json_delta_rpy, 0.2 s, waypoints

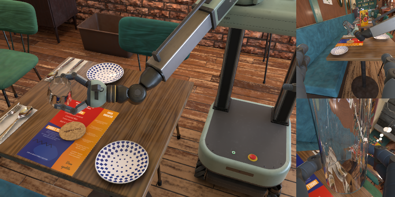R 726 -627 147, 45 -89 12, -71 -27 64, 66, tips 0 -43 145, 12 38 146, -12 41 147. L 626 41 233, 22 -97 -7, -96 -20 -21, 126, tips 0 75 145, 12 -74 147, -12 -74 147. Camera 1268 -106 687, -72 -29 -63, -36 93 -2

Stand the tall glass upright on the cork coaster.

{"right": {"position": {"x": 17.4, "y": 27.3, "z": -3.6}, "rotation": {"roll": -7.6, "pitch": 12.4, "yaw": 0.7}, "grip": 0.40, "thumb": {"thumb_x": 0.0, "thumb_y": 36.8, "thumb_z": -9.9}, "index": {"index_x": 0.0, "index_y": -30.3, "index_z": -7.0}, "middle": {"middle_x": 0.0, "middle_y": -31.8, "middle_z": -7.0}}, "left": {"position": {"x": -0.1, "y": 0.1, "z": 0.1}}}
